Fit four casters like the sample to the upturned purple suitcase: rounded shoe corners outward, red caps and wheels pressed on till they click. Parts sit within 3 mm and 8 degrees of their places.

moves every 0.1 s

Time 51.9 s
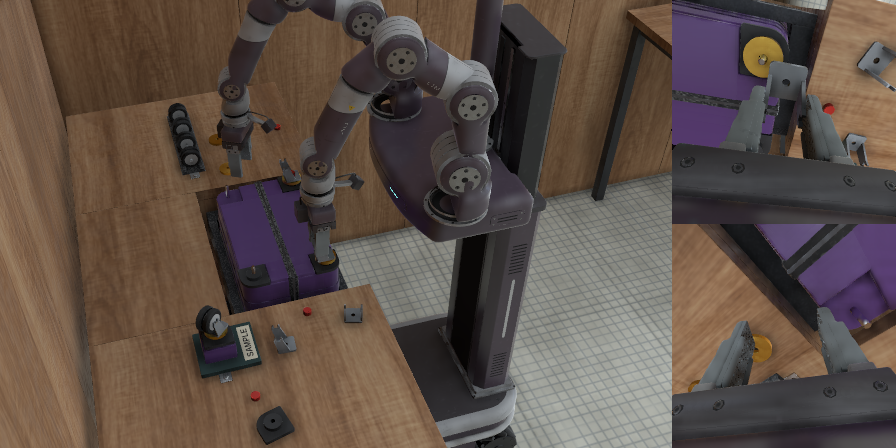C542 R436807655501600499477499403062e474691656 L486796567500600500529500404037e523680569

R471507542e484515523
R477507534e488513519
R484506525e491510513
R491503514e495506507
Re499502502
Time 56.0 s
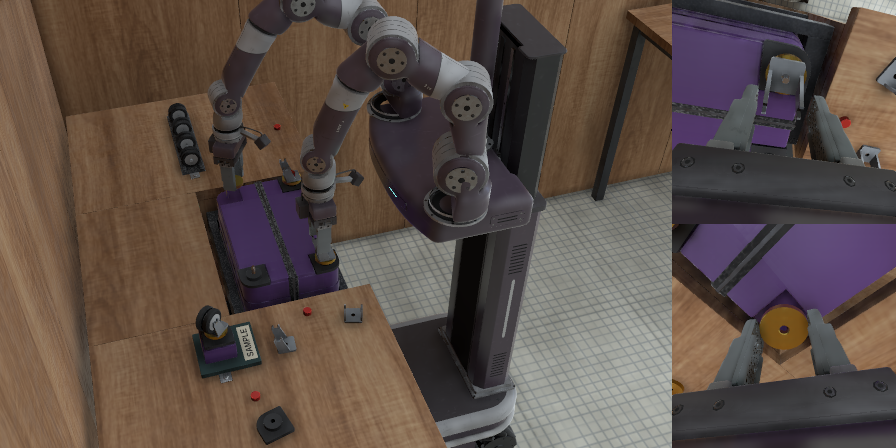C542 R435802631500600501477501403045e477691642 L487800574500600500530500405049e522681573

R513499446 L496486485500495500500
R513500446 L490493469500490500500
R513501446 L485498456500485500500
R513501446 L483499450500483500500
R513500446 L482500447499482500500
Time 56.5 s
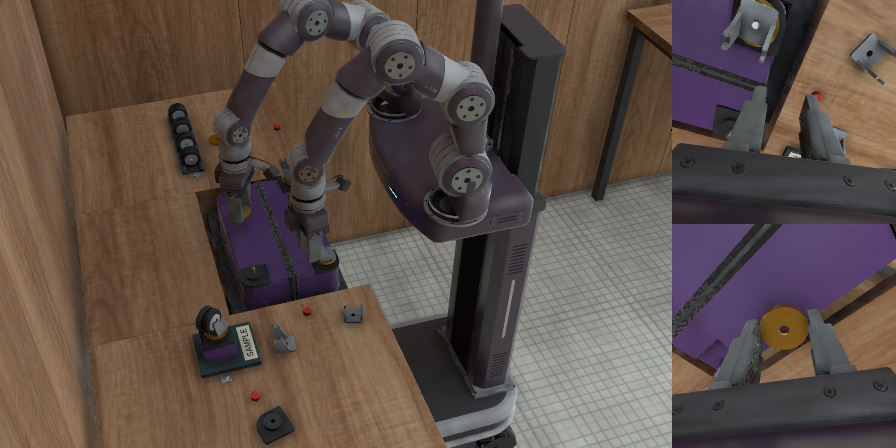C542 R442802600500600501477501403045e481694627 L481794557500600501548501412034e521681565

R513500447 L482500446499482500500
R512500449 L482500445499481500500
R511501453 L482500445499481500500
R509501462 L482501446499482500500
R507501473 L482502447499482500500
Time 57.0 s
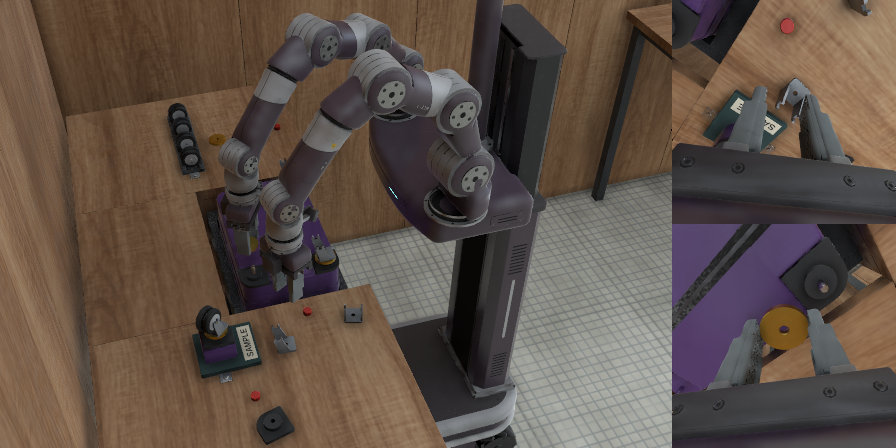C542 R448802575500600501477501403045e485701613 L471794529500600501575500433034e514687550

R504500486 L482504447499482500500
R502500496499500500500 L482506447499482501500
R501500500 L482509447498482501500
L483513449498482500500
L485520454499483500500
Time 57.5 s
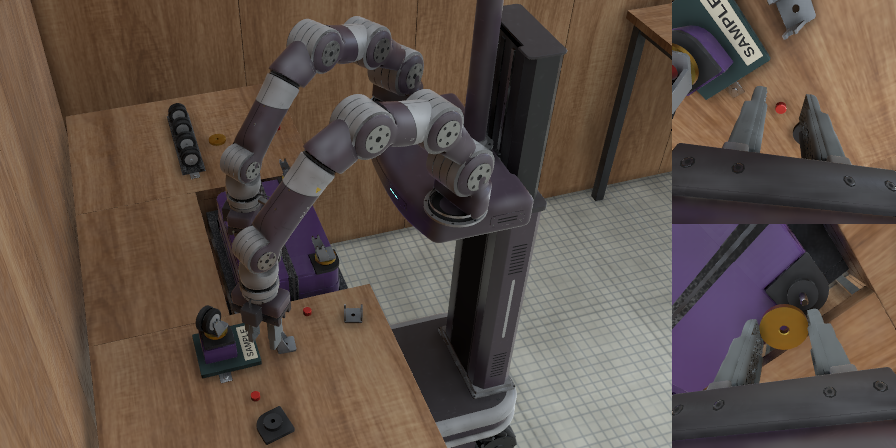C542 R449802571500600500477500403045e485702612 L462798501501600500592500461034e506700534

L487526461499485501500
L491528474499490501500
L496524488499494501500
L499514496
L500505500
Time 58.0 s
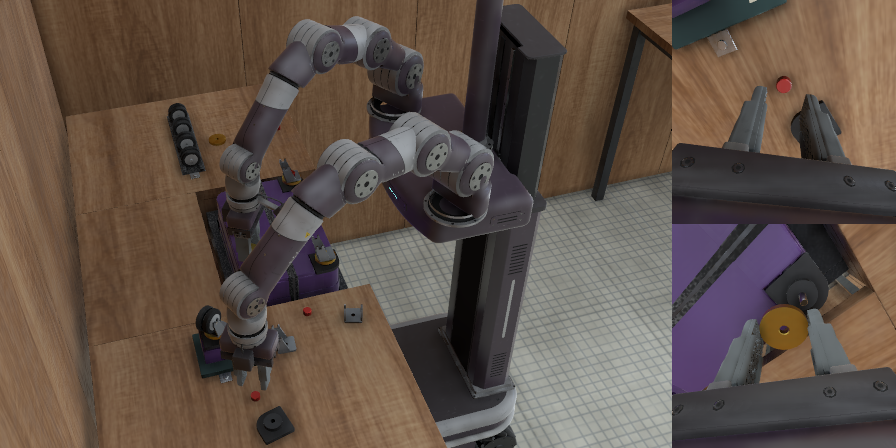C542 R449802571500600500477500403045e485702612 L457809488500600500597500477034e501714526

hold
hold
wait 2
R501500502
R500499502
R500499502
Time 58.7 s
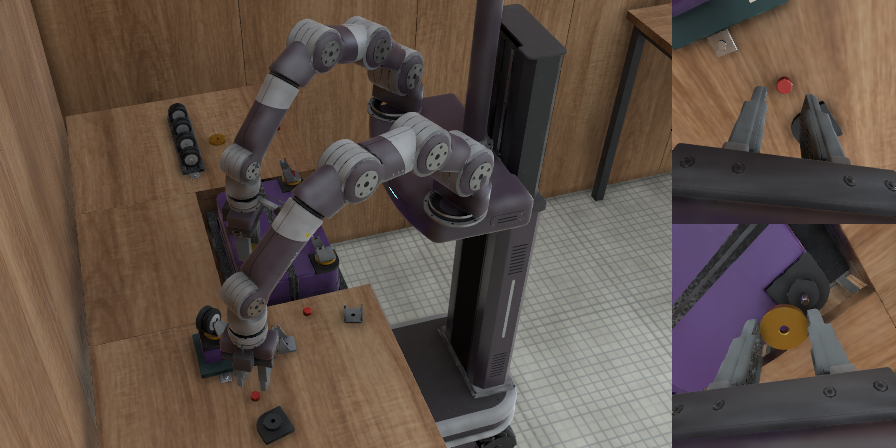C542 R449802571500600500477500403045e485702612 L457810489500600500597500477034e501714526

hold
R501500501
hold
R503501496 L501504500
R505502488 L501512500
R506503484 L501518501
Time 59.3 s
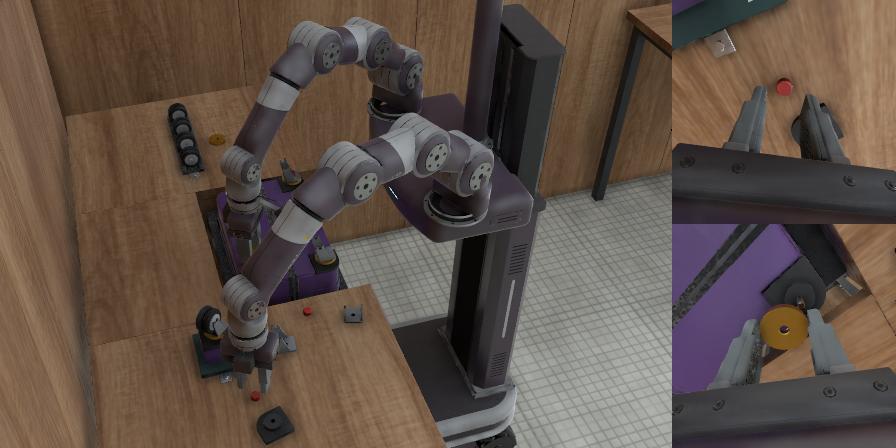C542 R450802569500600500477500403045e486703610 L457812488500600500597500477034e501715525

R506505486 L501518501
R504506491 L501515501
R502507496 L501510501
R501508500 L501506501500499500466
R500508502
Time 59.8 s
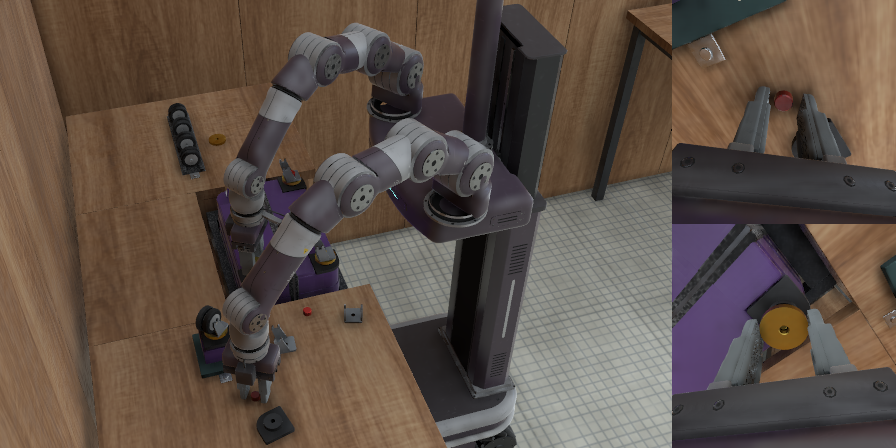C542 R451806564500600500477500403045e486707607 L458819488500600500597500477029e500720524

R500506502
R501503501
hold
hold
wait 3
R501505501
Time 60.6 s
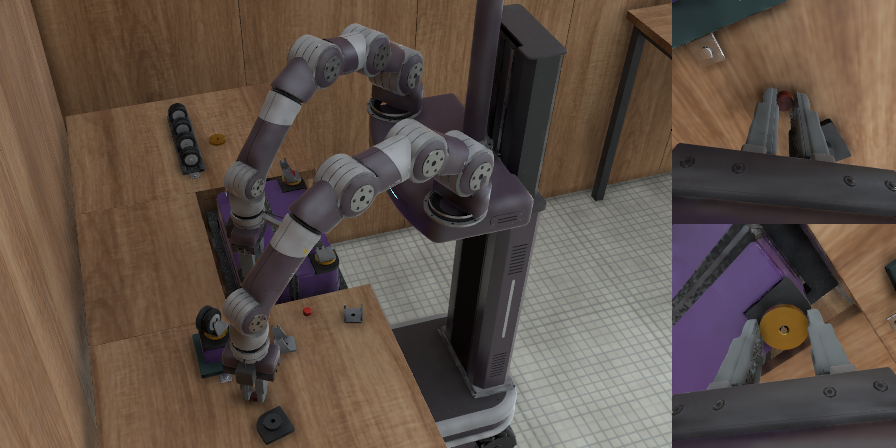C542 R451808565500600500477500403045e486708607 L457819488500600500598500478016e500720524

R501509501
R501508501
R501505500500500500512
L501495501
L501487502
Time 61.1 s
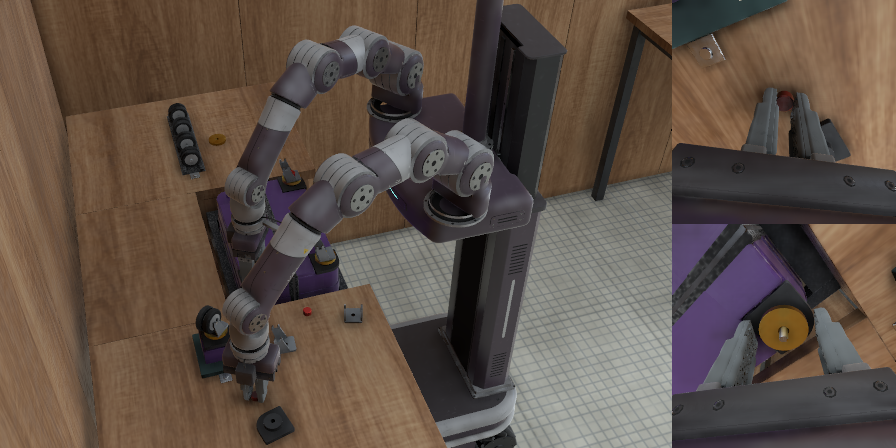C542 R451811564500600500477500403057e485710606 L458819489500600500598500478016e500720524

L502476504500499500500
R500499502 L504468510500498500500
R500494502 L508464521500496500500
R501488501 L512465532500494499500
R501483501 L515470540500493499500
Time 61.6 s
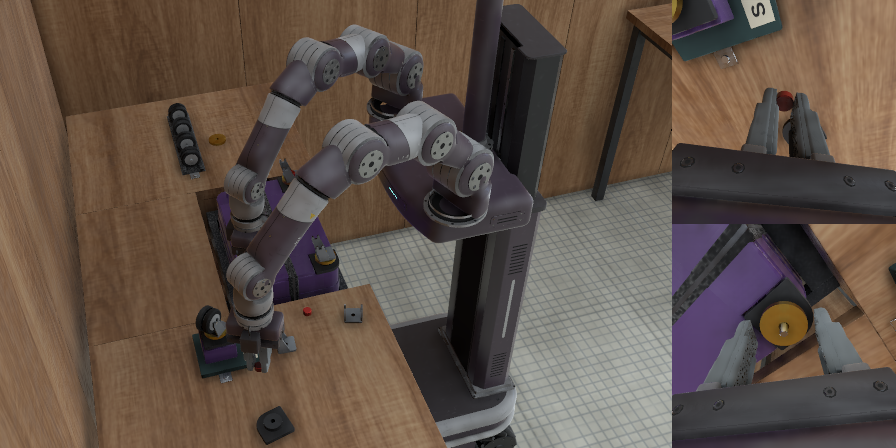C542 R451809565500600500477501403057e485709607 L460805494499600499598501483016e504704531

R500482503500500500487 L518477546501492499500
R495487516500499501500 L519483549501492500500
R489494530500497502500 L519487550501492500500
R484498542500495502500 L519491551501491499500
R480498549500495502500 L519493551501491499500
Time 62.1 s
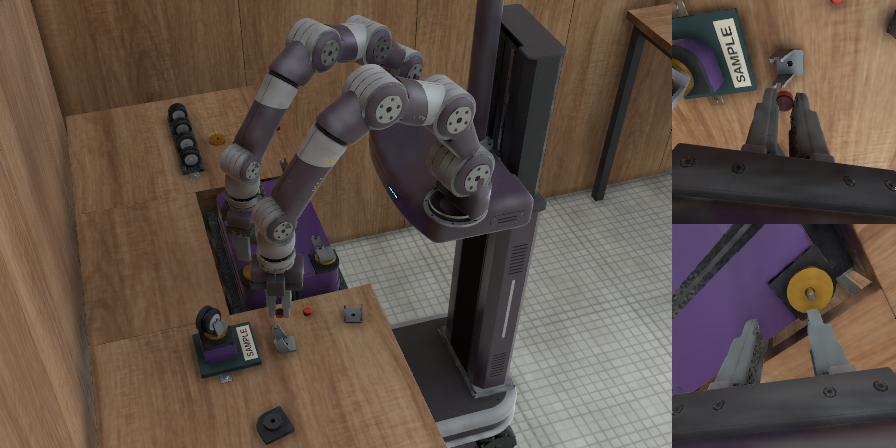C542 R447803576498600500481500402044e484701614 L470794521500600499600500499016e513688547

R479499551501495502500 L519495551501492500500
R480499551501494502500 L520497551501492500500
R480500551501494502500 L520498551501491499500
R480500552501495502500 L520499551501491499500
R480500552501495502500 L520500551501492500500
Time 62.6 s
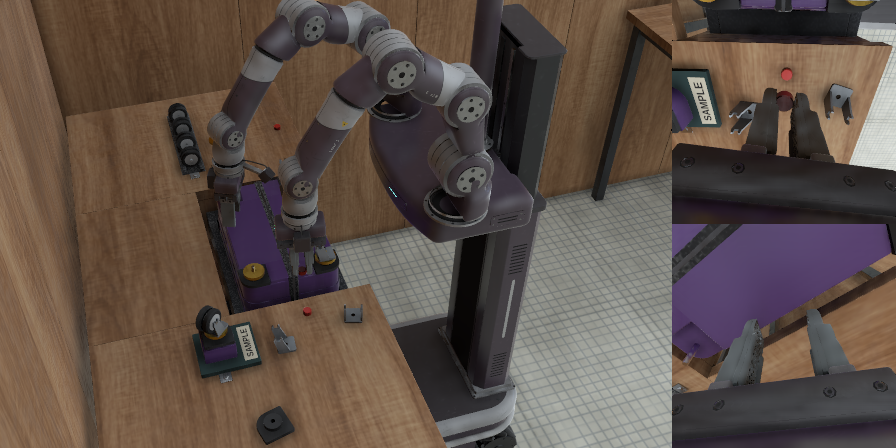C542 R435803603495600500491499400044e479695629 L480792548500600499599500515016e521681561

R480500551501495502500 L519501551501492500500
R479500551501494502500 L519502549501492500500
R479500551501494503500 L517503545501493500500
R479500552501495503500e488496527 L514504536502494499500e505499510
R479500551501495502500e493497515 L510506525502495499500e499499510
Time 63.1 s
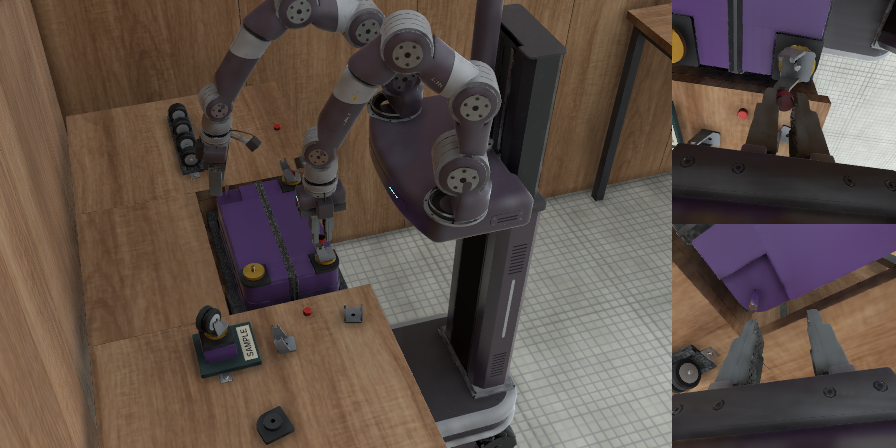C542 R426803627492600499500499400044e473693644 L488793570500600499596501527016e527678571

R479500551501495502500e489502528 L505504514e498500504
R479500551500494502500e495502517 L502502505e500500502
R479500551500494503500e492506530
R479500551500495503500e491508530
R479500552501495502500e492509529
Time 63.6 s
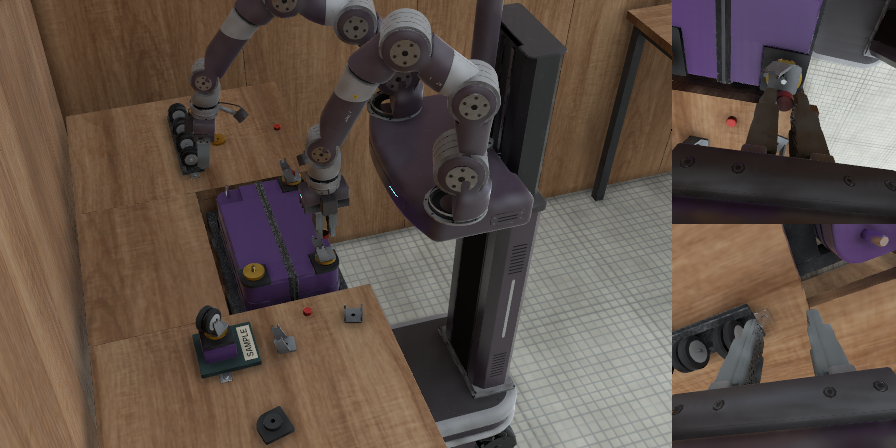C542 R415803654488599498510499401044e468696660 L490794575500600500595500530016e526678573

R479500551501495502500e492511528
R479501551501495503500e492513529
R479500551500495503500e492515529 L501500500
R479500551500494502500e492517529
R479501550501494502500e492520528
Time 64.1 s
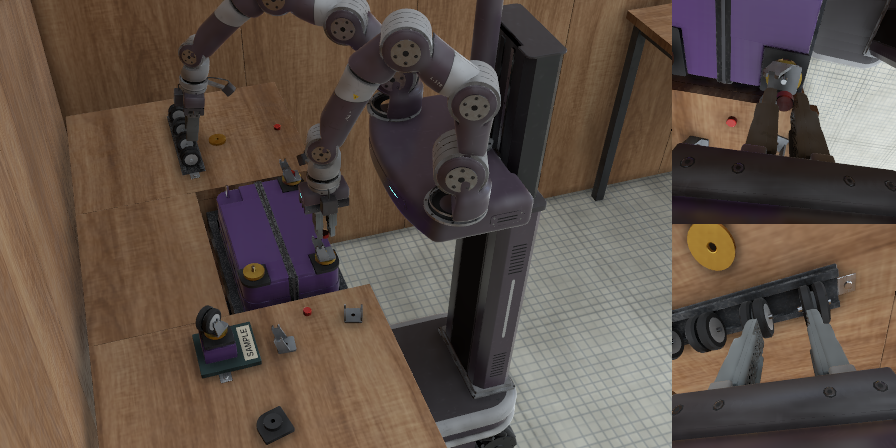C542 R402803684485599496521499402044e464703675 L490794575500600500595500530016e527678573

R480501548501495503500e492522525
R482501544500496502500e494523525
R486501535500496502500e494521519
R490502525e496517514
R494502513e498510507
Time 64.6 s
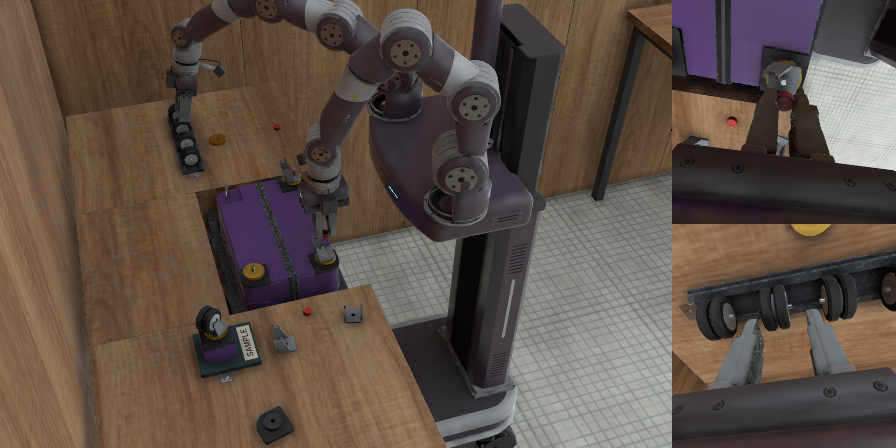C542 R394803704483598494529499404044e461714687 L490794575500600500595500530016e527679573

R498500504
hold
hold
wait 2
R500500499
R500500498
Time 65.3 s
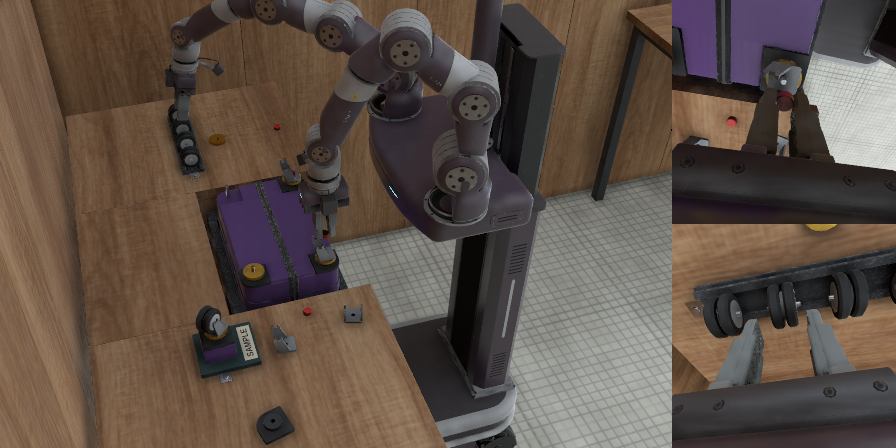C542 R393804706482598495529500404044e461715688 L490794575500600500595500530016e527678573

hold
hold
hold
R501506500 L501505500
R501512500 L501509500500501501500
R500515500 L500511500
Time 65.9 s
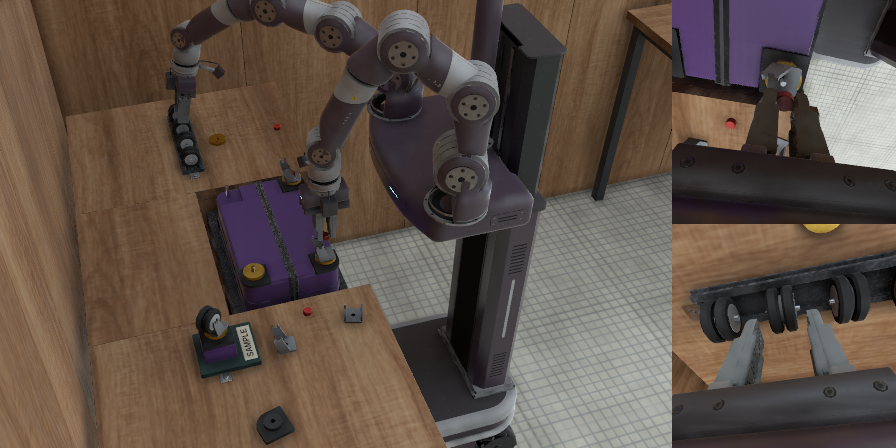C542 R393806706482598495529500404044e460717688 L490796575500600500596500529016e525679573

R500513500 L500511500
R501509500 L501511500
R501505500500500501460 L501511500
R501503500500500501460 L501507500
R501502499500500500464 L501503499500500500500
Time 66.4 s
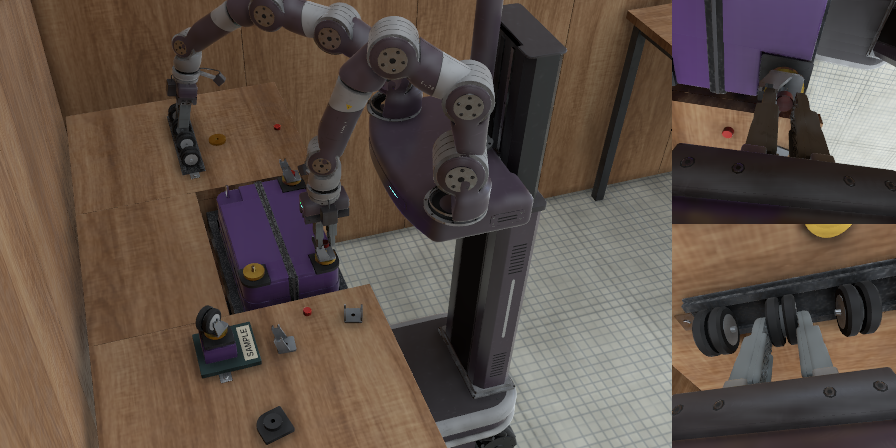C542 R393811706481598494529500404027e459719688 L490801575500600500596500529016e521682573

hold
hold
hold
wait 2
L500505500
L500511500
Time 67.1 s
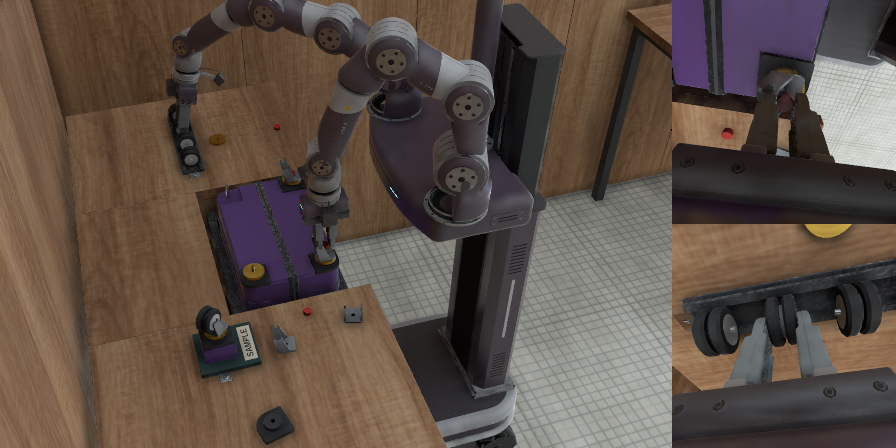C542 R393811706481598494529500404027e459719688 L489803575500600500596500529016e521683573

L501511499
L501507499500500500510
L501503500500500500506
hold
hold
hold
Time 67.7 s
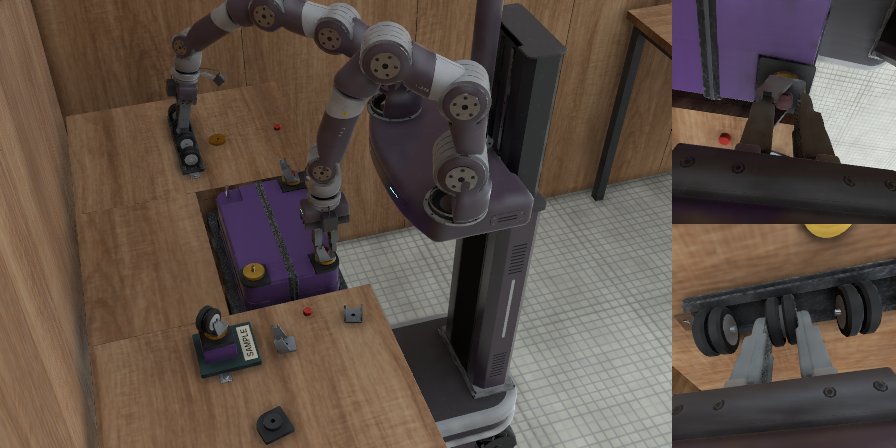C542 R393811706481598494529500404027e459719688 L490805575500600500596500529022e518685573

L500501499
L500500499
L502498500
L504495501
L511496503
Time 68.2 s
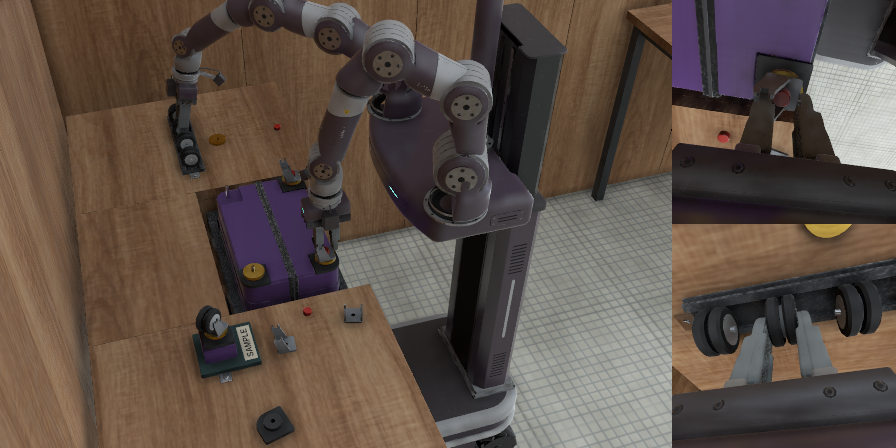C542 R393811706481598494529500404027e459719688 L490804575500600500596500529022e519684573

L516499505
L513503504
L505505501
L501509500
L500512499
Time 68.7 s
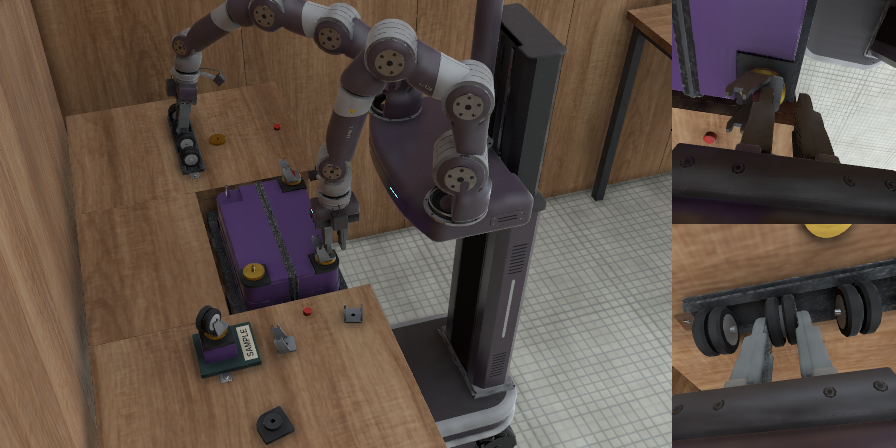C542 R393811706481598494529500404027e459719688 L495806577500600500596500529022e521684574

L501512499
L500514500
hold
L501513499
R499501499500500500500 L499501499500500500500
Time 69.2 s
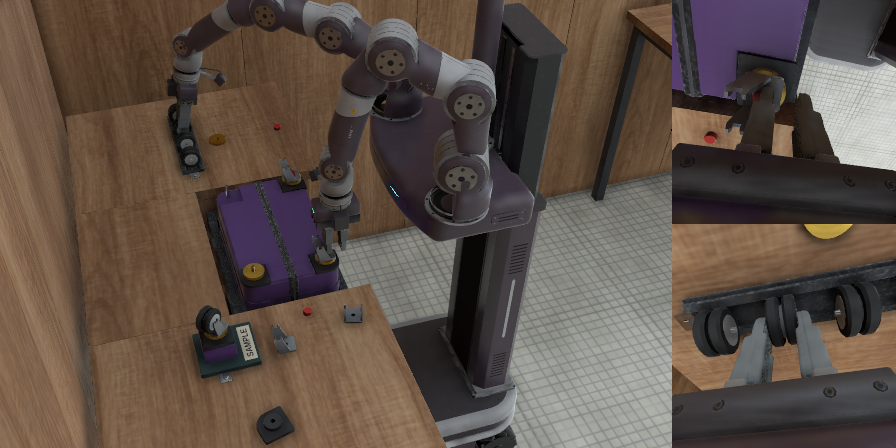C542 R393811706481598494529500404027e459719688 L495806577498600499596502529022e520684574

hold
hold
hold
hold
R500488500 L500496500501500498500
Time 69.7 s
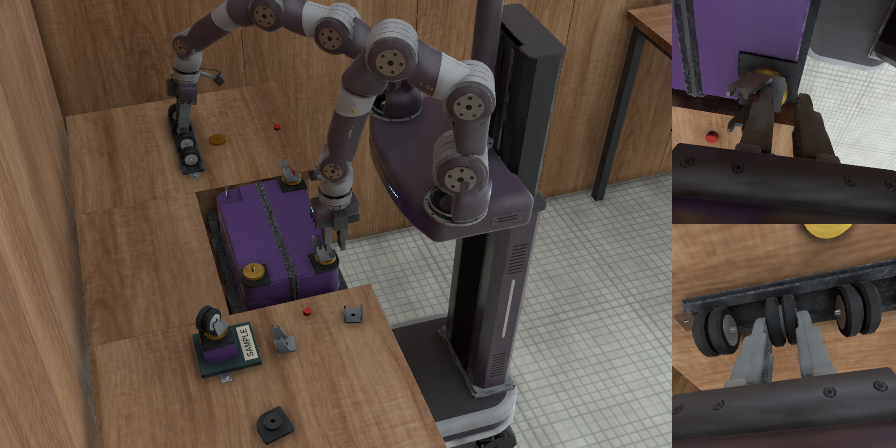C542 R393810706481598494529500404027e459719688 L495806577499600499596502529023e521684575

R500476499 L501488500501500497500
R505468493 L501479500
R511467485500500499500 L501475497500501500528
R519470474 L497479486500505500500
R526475463501500498500 L493487472499510499500
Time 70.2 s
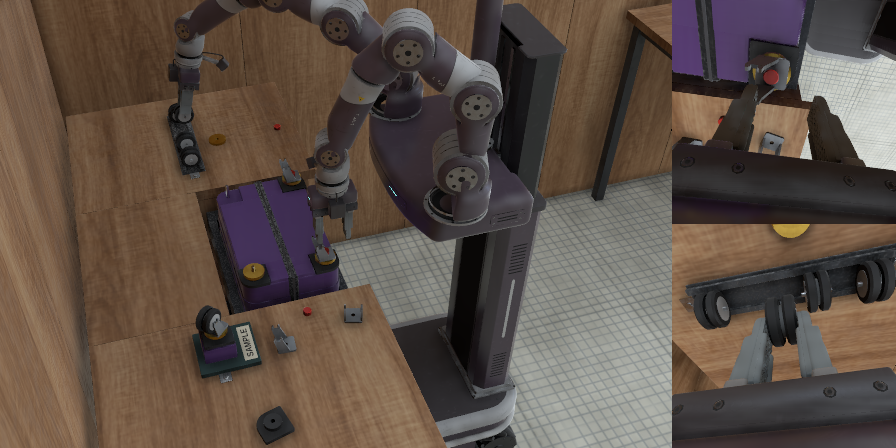C542 R398795698481598495528500404027e464705684 L493795573501600500597499524050e528678572

R530481457501500497500 L490494460498514499500
R531485456 L488497453497517500500
R532489455499500497500 L487499450497518500500
R533491455 L487500449497518500500
R533492454500500497500 L487502448496518501500
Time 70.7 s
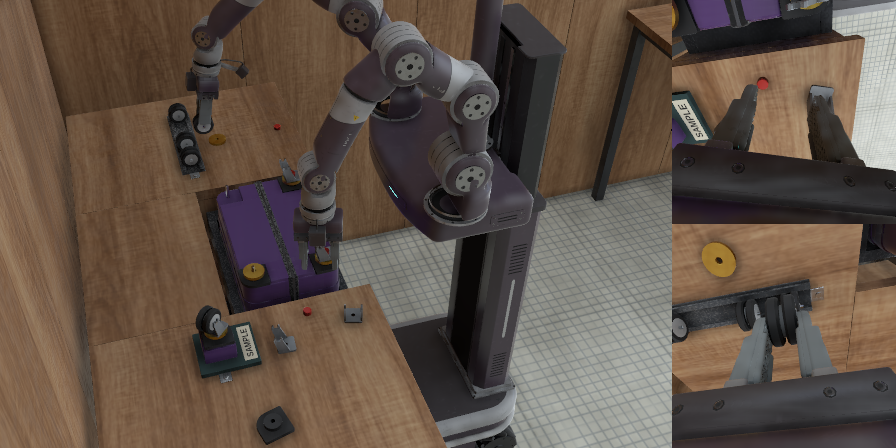C542 R413788677485599496528500404027e475688670 L487794551501600497600499497050e524679562

R533494454 L487503449496518501500
R533495454500499498500 L487503450496518501500
R533496454500499498500 L486505450496518501500
R533497454500500497500 L486506449496518502500
R533497454500500497500 L486508449496518502500
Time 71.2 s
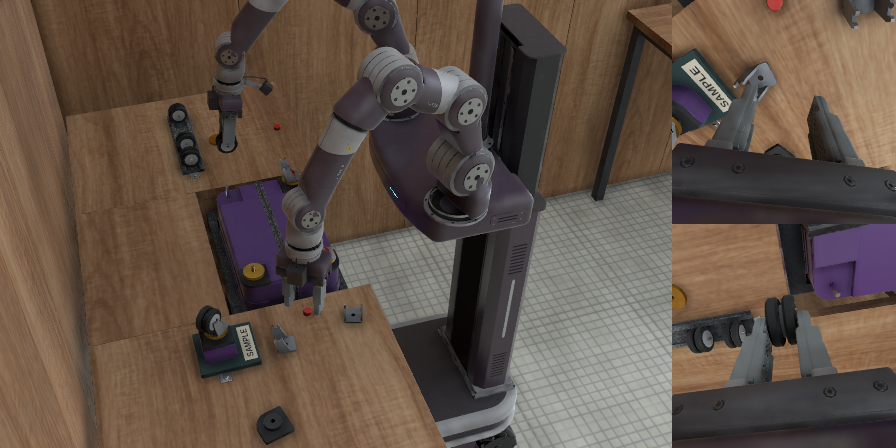C542 R432785650488599498528501404027e486680658 L479796522497600492592500461050e519684550

R533498454 L487509450496518501500
R533499454499500498500 L486510450497518502500
R533499454499500497500 L486511451497518502500
R533499453500500497500 L486513450496518502500
R533500454500500497500 L487514451497518502500
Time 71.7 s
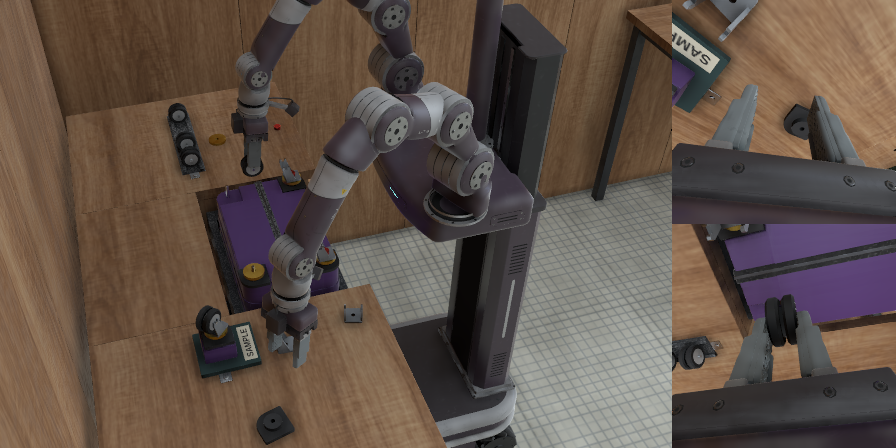C542 R449785626492600499528501404027e495676647 L472802495492599490575500434050e513694535

R533500454 L487515452497518503500
R533500454499500498500 L487515454497517503500
R533500454499500497500 L488515458497516503500
R533501454 L490513466498513502500
R534501454500500497500 L493510476498509502500
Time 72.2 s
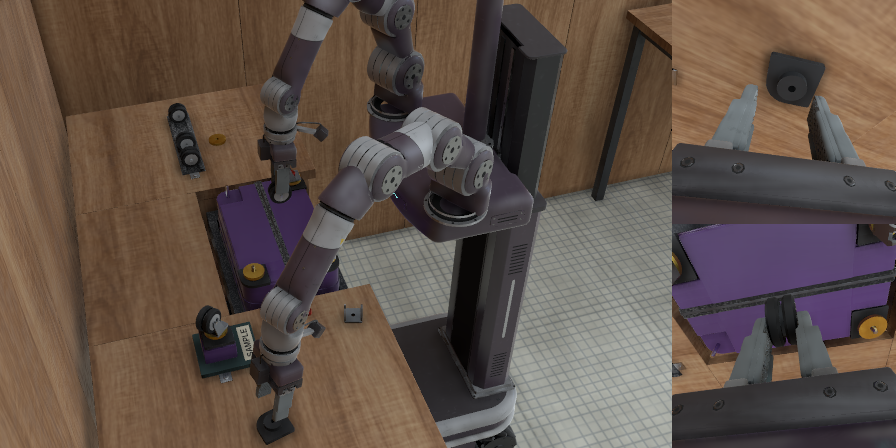C542 R466785602495600500528501404027e502676636 L466809474485599491554501416050e510708521

R534501455 L496505488498505501500
R533502455499500497500 L499502496
R531502456
R529503460499500498500
R524504468500500498500
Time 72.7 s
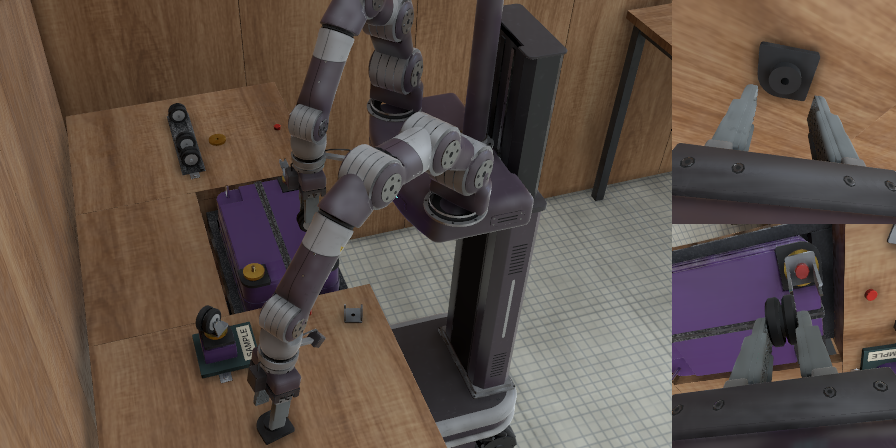C542 R481786581498600500528501404027e507680624 L465810472485598490551500414050e510711519

R517504477
R509503488
hold
R501500500
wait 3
R500500502
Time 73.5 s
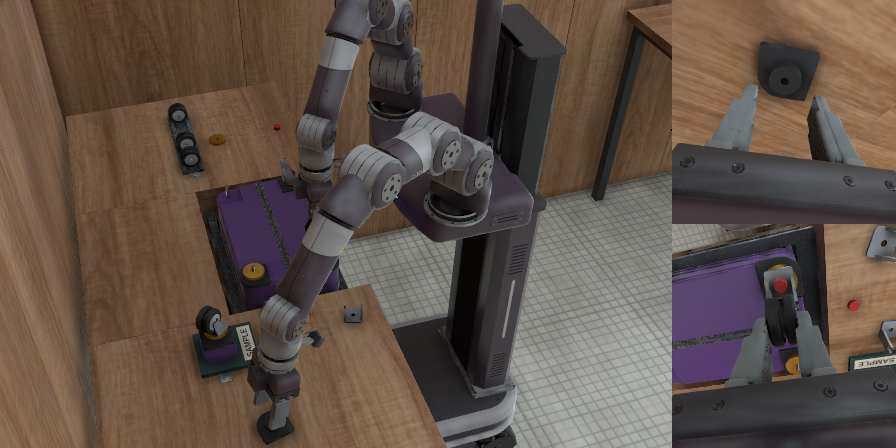C542 R485787575499600500528500404027e509682620 L465810472485598490551500414050e510711519

hold
hold
hold
R501503501500499500500 L501506502500500501500
R500507502 L501513502
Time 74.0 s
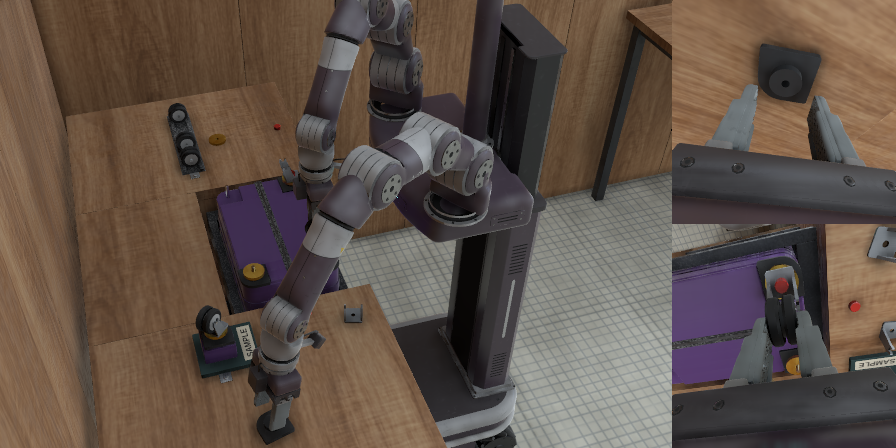C542 R485787575499600500528500404027e509682619 L465811472484598490551500414050e510712519

R500510501 L501516501
R500510501 L500515501
R501506501 L500511501
L500505501499500500460
L501502501499500500460
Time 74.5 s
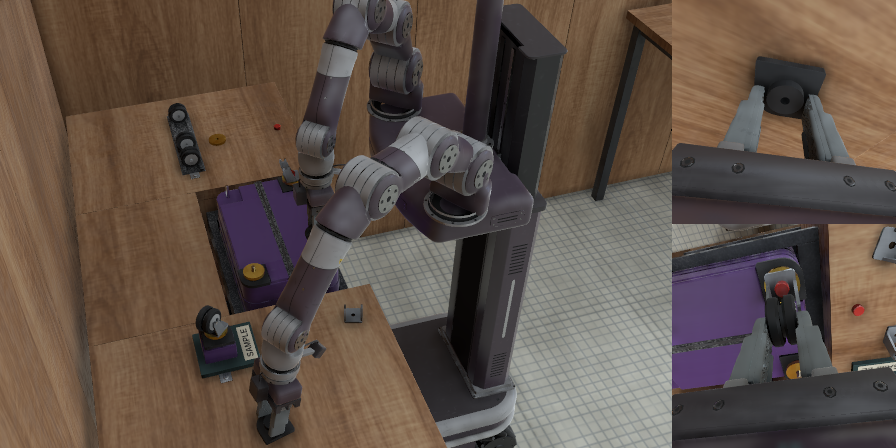C542 R485791575499600500529501404027e508683618 L465818472484598490551500414033e509716517

L501501501500500500461
hold
hold
hold
hold
R500508501
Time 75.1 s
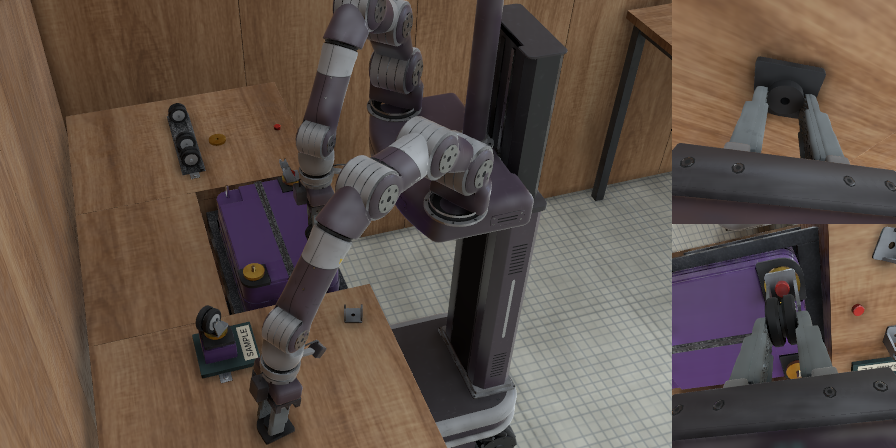C542 R485791575499600500529500404027e508683618 L465818472484598490551500414033e509716517

R500515501
R500517500
R501515500
R501515501
R501516501
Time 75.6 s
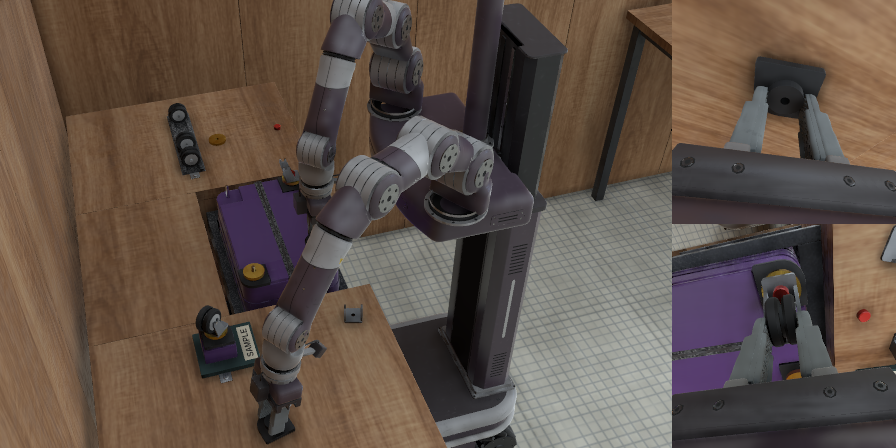C542 R485797575499600500529501404027e506687615 L466818472484598490551500414033e509716517

R501517502
R502516502 L499501499
R502509502
R502502502
R502501502
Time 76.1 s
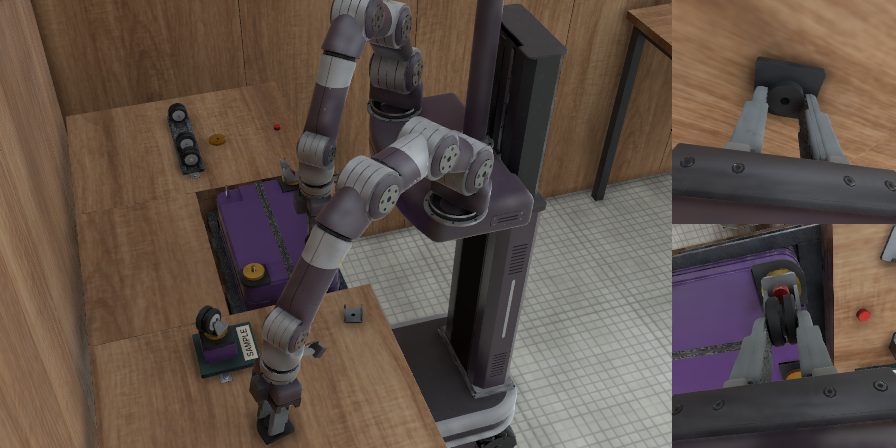C542 R485797575498600500529500404027e506687615 L465818472484598490551500414033e509716517

hold
R501501501500500499500
hold
hold
R502499501
R502498501
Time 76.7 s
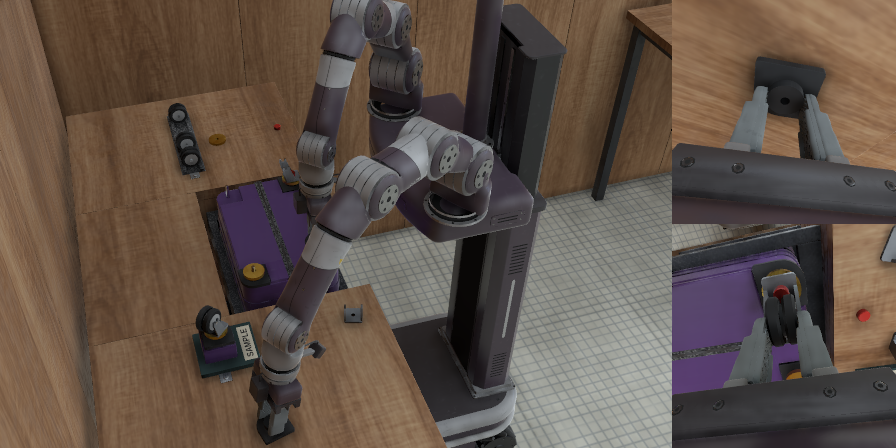C542 R485797575499600500529500404027e506686615 L465818472484598490551500414033e509716517

hold
R501498501
hold
hold
R501499501500500499512 L501495501
R501500501 L501489503
